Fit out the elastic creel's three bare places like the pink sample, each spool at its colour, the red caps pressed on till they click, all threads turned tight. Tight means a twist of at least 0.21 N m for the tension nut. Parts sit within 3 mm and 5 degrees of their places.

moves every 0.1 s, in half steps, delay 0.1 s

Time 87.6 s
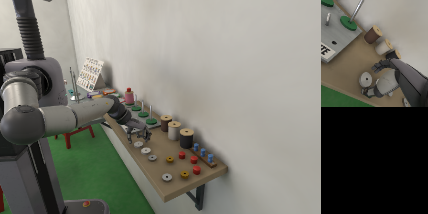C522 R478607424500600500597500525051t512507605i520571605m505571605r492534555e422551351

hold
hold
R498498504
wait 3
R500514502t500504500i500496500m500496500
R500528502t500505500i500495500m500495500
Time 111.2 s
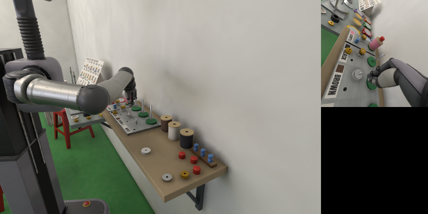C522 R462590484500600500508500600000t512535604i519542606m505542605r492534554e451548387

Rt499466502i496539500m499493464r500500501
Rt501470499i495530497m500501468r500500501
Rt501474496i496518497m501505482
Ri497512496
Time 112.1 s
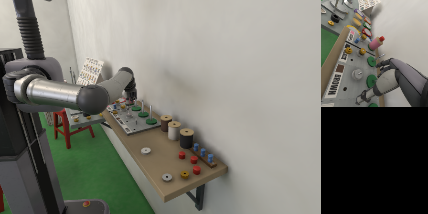C522 R462590484500600500508500600061t513490603i513589604m505537563r492534555e451548387

R475456518497502486500t500510501i500484502
R437470544494504466500t500515501i500483501e515460541
R398506568491506448500t500515501i500486501e521466585
R371544586490506436500t500513500i500490500e525484637
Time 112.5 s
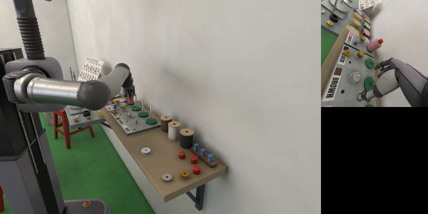C522 R457586487510599498510501600042t513500604i513574605m505537563r492534555e452543393

R369566588492506432500t500506500i500495500e521502673
R394568573496506442500t500506500i500496500
R427566551499504458500t500501500
R462550526t500507500i501494500m500500499r500500499
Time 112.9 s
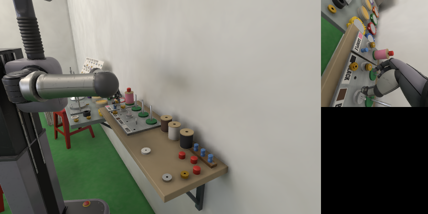C522 R439596500543590492513502599030t513510605i513567605m505537563r492534555e454544418

R483530511t499500500i500499500r500500501
Rt500506499i500493499r500500499
Rt499500500i499502500r500500501
Rm500500501
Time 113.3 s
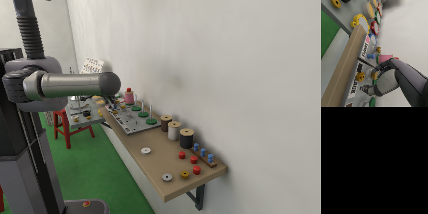C522 R436601502549587492514501599024t513513604i513563605m505537562r492534555e454546422

R500500500
Rt500499500
hold
hold
hold
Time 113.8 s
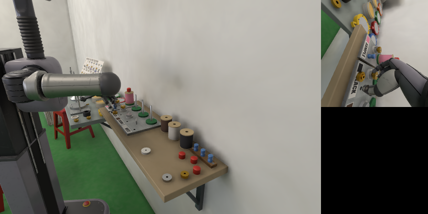C522 R436601502549587492514501599026t512512604i512566606m505537563r492534556e454546422

R500500500
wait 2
R500506500t500502500i500499500
R500512498500500498500
R500522498e500518500
R500530500
R500534500
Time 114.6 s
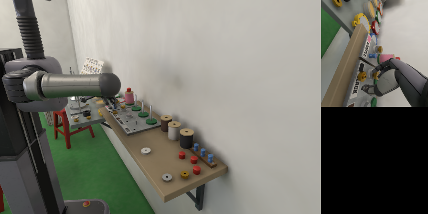C522 R436603502550586493514501599025t512514604i512565606m505537563r492534556e454548422

R500528500
R498520500
R498512500
hold
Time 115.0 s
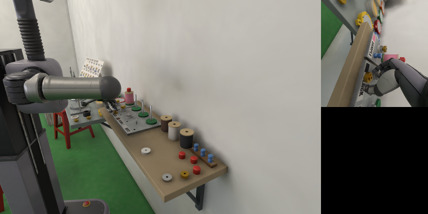C522 R436608502550586492514501599024t512514604i512565606m505537563r492534556e453550422

hold
hold
Rt500504500i500495500
Rt500505500i500494500
hold
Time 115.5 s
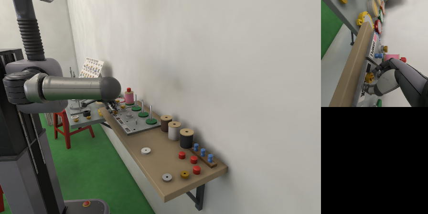C522 R436608502550586493514500599022t512515604i512564606m505537563r492534556e453550422

Rt500504500i500494500
Rt500504500i500494500
Rt500504500i500493500
R500502500t500504500
